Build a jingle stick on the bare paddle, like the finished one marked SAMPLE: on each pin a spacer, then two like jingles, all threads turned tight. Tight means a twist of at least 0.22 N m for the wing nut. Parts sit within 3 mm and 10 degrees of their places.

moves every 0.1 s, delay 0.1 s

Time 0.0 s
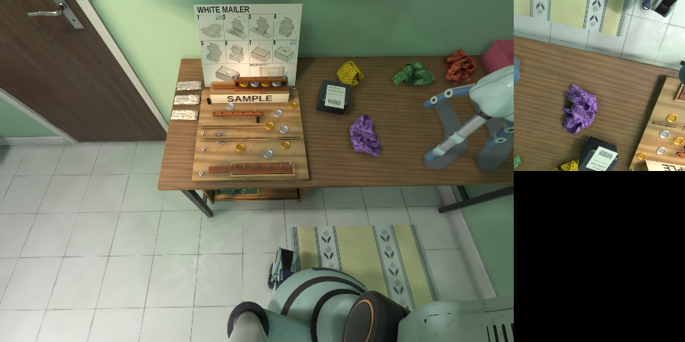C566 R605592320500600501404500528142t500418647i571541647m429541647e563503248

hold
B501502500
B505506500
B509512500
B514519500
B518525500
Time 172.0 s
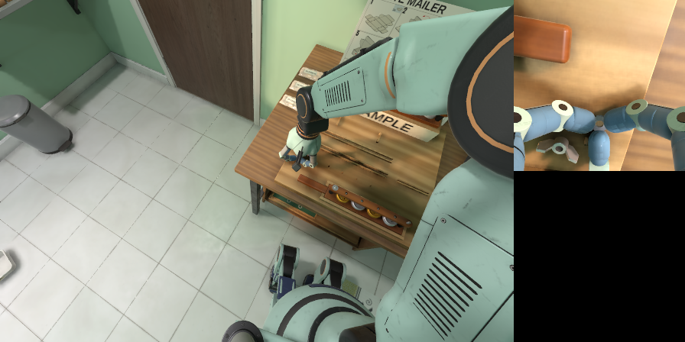C566 R533645331500600501434500575010t500487633i512506633m489506633e548518275

R502493498
R507484494
R519481485500501500500
R531485476500502500500
R538489471500503500500
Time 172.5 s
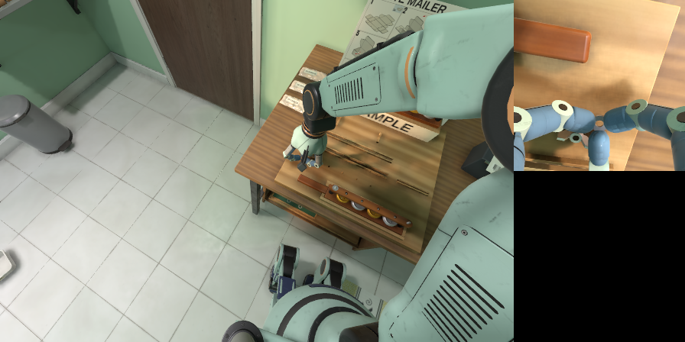C566 R537640328500600500434500575010t500487633i512506633m489506633e550514270

R539491470499503500500
R539492469499503500500
R540493469499503500500
R541493469499503499500
R541493469499503499500
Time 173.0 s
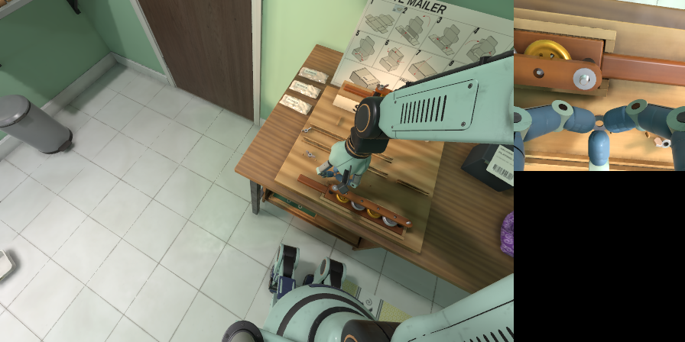C566 R559635312499600500438499579010t500487633i512506633m489506633e557506255

R541493468500503499500
R541492468500503500500
R540492469499503500500
R540493469499503499500
R540493470499503499500
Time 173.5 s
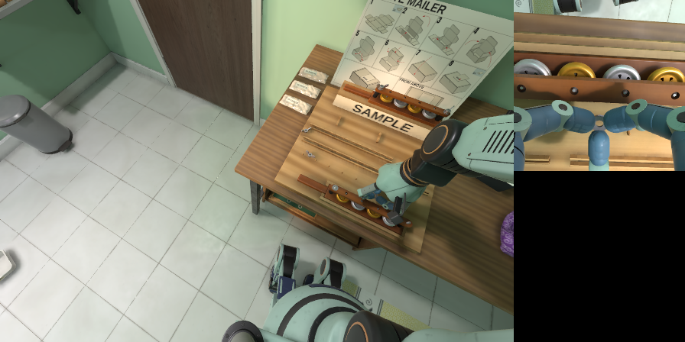C566 R581631294499600501443499582010t500487633i512506633m489506633e558502242

R538494471499503499500
R529499478499502499500
R519504486499502499500
R510504494
R503501498
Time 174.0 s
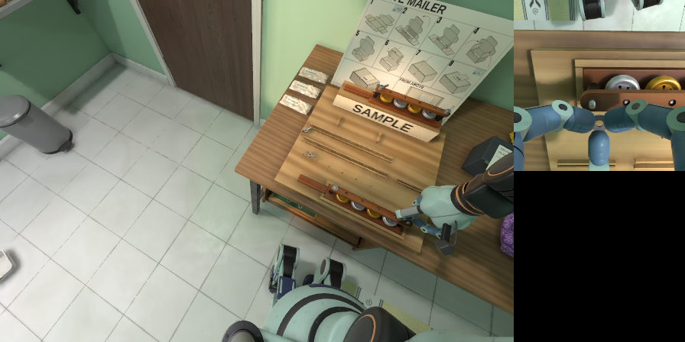C566 R599630281499600501447499585010t500487633i512506633m489506633e559502240

hold
hold
hold
R499501499
R497502497
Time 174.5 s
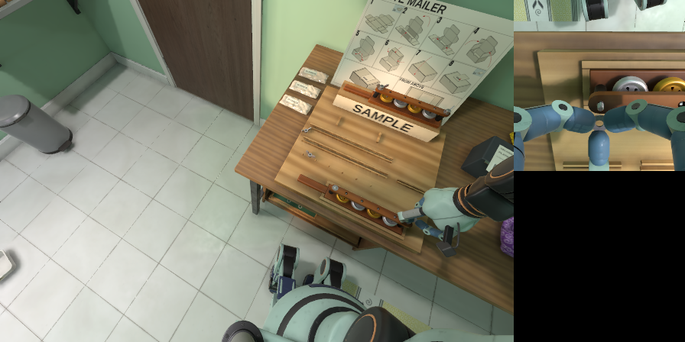C566 R599630281500600500447500585010t500487633i512506633m489506633e559502240

R497502496
R498503497
R499505499
R500505500
R500505500
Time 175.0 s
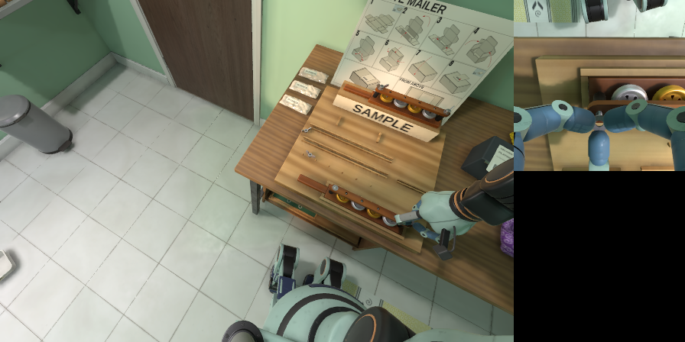C566 R598631279500600500447500585010t500487633i512506633m489506633e559502240

R500506500
R500504500
R500502500i489495492m511494492
Rt500504498i495497497m505497497
Rt500499500i501500500m499500500
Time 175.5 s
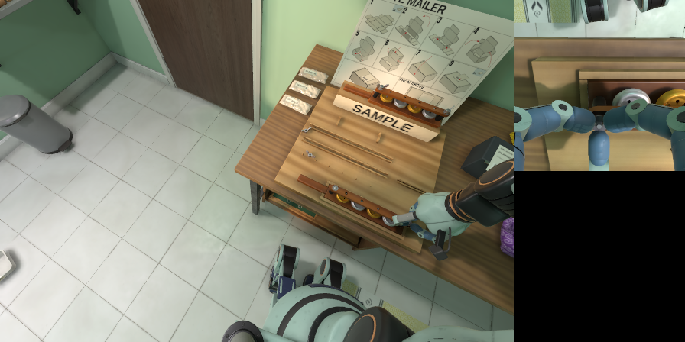C566 R598634279500600500447500585010t500487633i512506633m489506633e560503242

Rt500497500i502501500m498501500
Rt500495500i504502500m496503500
Rm496503500
Ri503502500
Ri501501500
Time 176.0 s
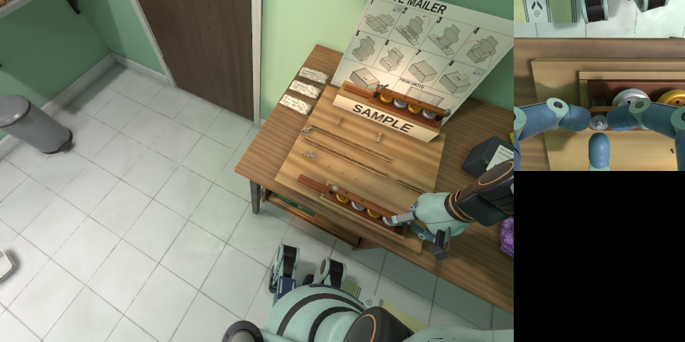C566 R598634279500600500447500585017t500483633i515508633m486508633e560503242

hold
hold
R496493504500498500500t500496500i503502500m497502500
R489488510500496500500
R479493521500492500500
R469501531500487500500
